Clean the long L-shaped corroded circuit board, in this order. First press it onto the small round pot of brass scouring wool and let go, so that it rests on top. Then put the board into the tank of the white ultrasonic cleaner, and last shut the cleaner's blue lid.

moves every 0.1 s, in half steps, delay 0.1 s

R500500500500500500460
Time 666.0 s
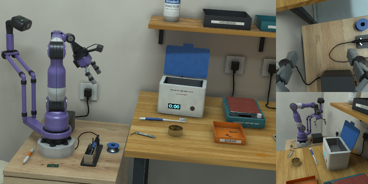C518 R464642719556582509488519403082

R511500487500506500460
R528500467501514502460
R543500446501522502500
R554500426498530501460
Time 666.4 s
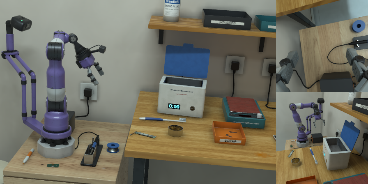C518 R470642713555583504478519404065

R557500415495534497468
R557500411494534493500
R557500409491530492500
R555502409487528491500
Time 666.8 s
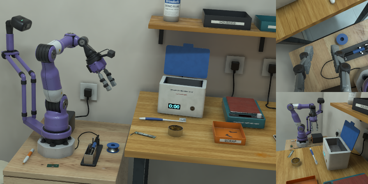C518 R483642693557581488456517412034

R555506409483524492500
R555510409479518493500
R556514411478512496500
R556518413479506498500
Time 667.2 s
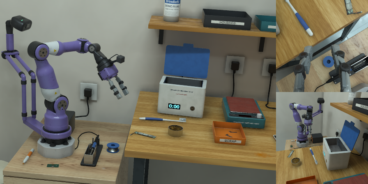C518 R495644674557576469445507417034

R554522414481500499500
R555526416485496498500
R556528419490494495500
R553526424496492493500
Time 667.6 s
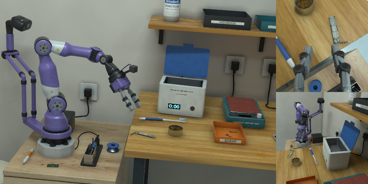C518 R506650657557573462446499416034

R546522435500492492500
R535518448500492492500
R522510467500494494500
hold
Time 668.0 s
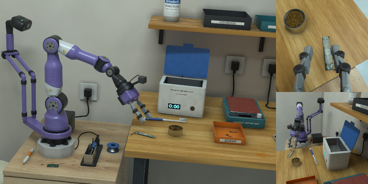C518 R516654644562570465451501413034

R501500498
hold
hold
R498512499
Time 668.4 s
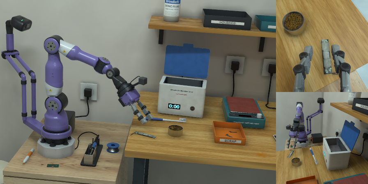C518 R516654643563569466451502413034

R491530498499498502500
R487540498
R487544498499498502500
R491538498
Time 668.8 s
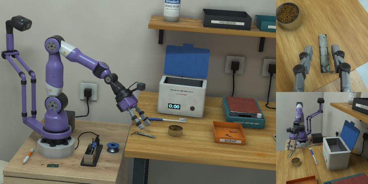C518 R514663643563570466452500412034

R496530499
R498518501
hold
R500504500
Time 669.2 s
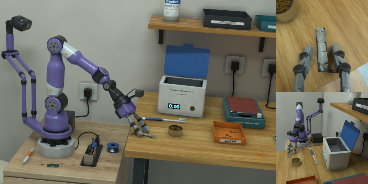C518 R513666643563570466452500412034

hold
R500504500501500502466
hold
hold
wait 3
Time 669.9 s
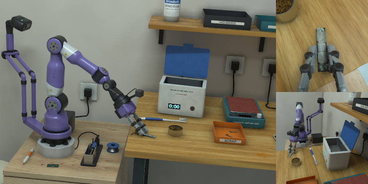C518 R513666643563570466453500412018

hold
R504492499500500500500
R512472499499500496500
R528450502498500492500
R543438506497500490500
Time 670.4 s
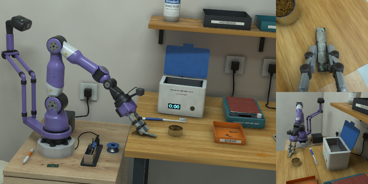C518 R515662643564569466453500412018

R562450511
R575472516500498500500
R580492517
R577502515500498500500
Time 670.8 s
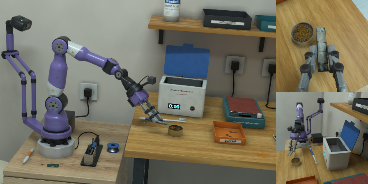C518 R527654645566567465453501412018

R566506512
R551504510
R531502506
hold
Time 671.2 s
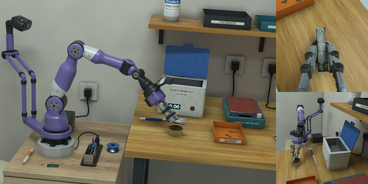C518 R542654648565568466453501412018

R502500501
hold
hold
R500510500499500502500
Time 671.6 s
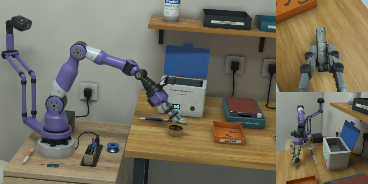C518 R544654649566567466453501412018

R500524500
R500528500500502500500
R500524500
R498516501
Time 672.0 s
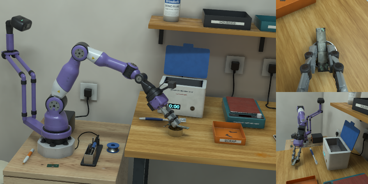C518 R544659648565567465453500412018

hold
hold
R500500500501500502516
R500496500
hold
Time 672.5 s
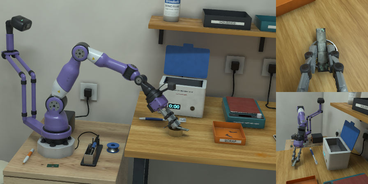C518 R544660648565567465453500412018

R500496500
hold
R500496500
R505482496501500502500
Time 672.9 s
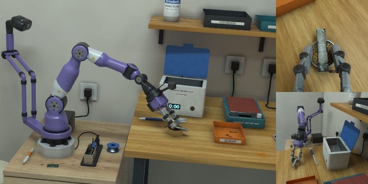C518 R544659648565568465453500412034

R512470492506498505500
R523474487511498509500
R529484485512500513500
R520494490509500508500
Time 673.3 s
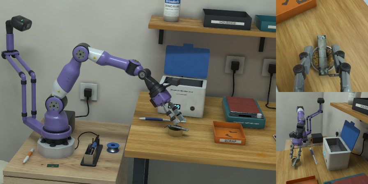C518 R547654647562572469453502412034

R507498496
hold
hold
R507514496
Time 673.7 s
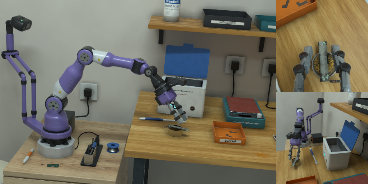C518 R549653646559575472453504412034

R514530492500498500500
R513532494
R506524498498500501500
R500514500498500501500
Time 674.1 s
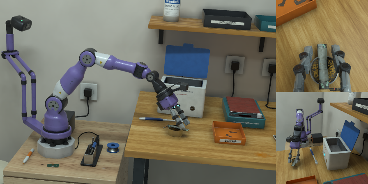C518 R551659644560575472454503411034

hold
hold
hold
R500500500500500500466
hold
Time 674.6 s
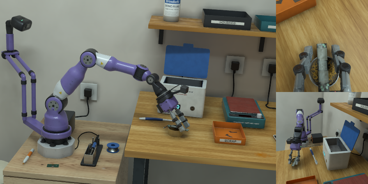C518 R551660644559575471454503411034

hold
hold
hold
hold
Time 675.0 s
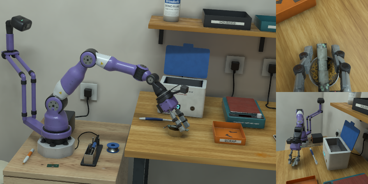C518 R551660644559575471454503411030

hold
hold
R501496502
R502474508503498497500
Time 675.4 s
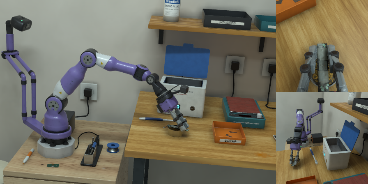C518 R551660645559575471454503411018

R503448518505496494500
R504430534507492494500
R507422552508486491500
R509422566507482490500
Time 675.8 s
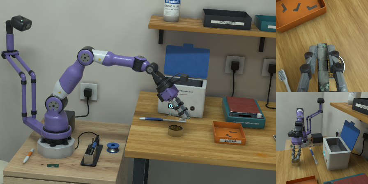C518 R552648650564574477458508409018

R509426574507478490500
R507434581506476492500
R507442588505474494500
R506456594505472496500
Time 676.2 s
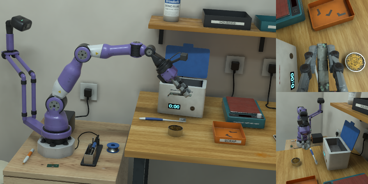C518 R553632668571570492475515404018

R506468600506470498500
R507482604504470501500
R508494606505470503500
R509500604507472504500
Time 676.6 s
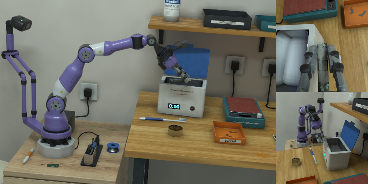C518 R555626693570570512499518402018

R507504596507476504500
R506506579507484502500
R504504557506490500500
R503502530504494501500
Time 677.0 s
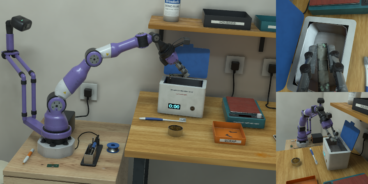C518 R555626710566571524511523403018

hold
hold
hold
hold
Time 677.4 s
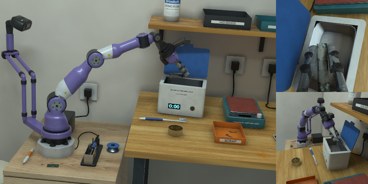C518 R556626711566571526512524404018

R509516508507508502500
R517534514512518505500
R517550508506522507500
R514558498498518507500
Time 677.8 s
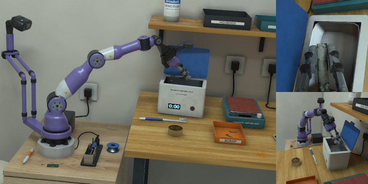C518 R558633713566572522501529404018

R510556497485506506500
R503548503476494505500
R501540504478490504500
R501532504486492502500
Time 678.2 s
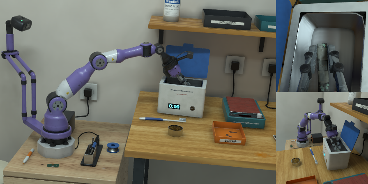C518 R560643713564576513500517401018

R501518502
R500504500498498501500
hold
hold
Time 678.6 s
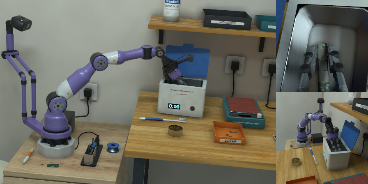C518 R560647714563577512503513401018

R500500500500500500510
R500500500500500500509
hold
hold
hold
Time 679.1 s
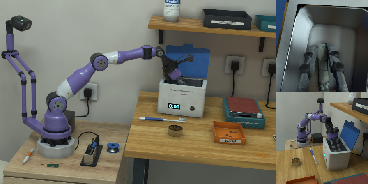C518 R560647714563577512503513401024

hold
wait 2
R498484499505510494500
R495466497509522487500
R487454499514534483500
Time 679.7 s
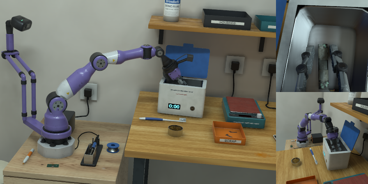C518 R559644713566575510498515401027

R476448503520544482500
R455444511526548480500
R435444521530550483500
R420450527537546489500
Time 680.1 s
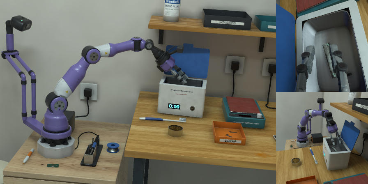C518 R554634714576565500473531409027

R414458533541542497500
R413468546544536502500
R420476561546528501500
R443482577543518498500
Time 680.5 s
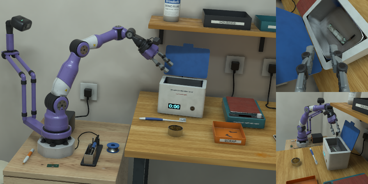C518 R533623723578563495448559439027

R472486589540512493500
R517490574533514486500
R554492549527516480500
R562496522518514482500
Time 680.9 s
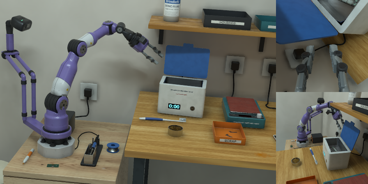C518 R529620738581558502447576461027

R553498503509510487500
R530498497
R510498499501500496500
R502500501
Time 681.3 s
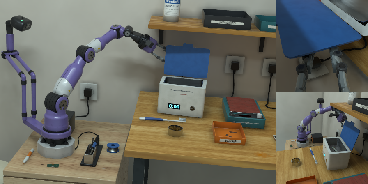C518 R539620741587550500452583473027

hold
hold
R497494484502506499500
R495488468502512499500
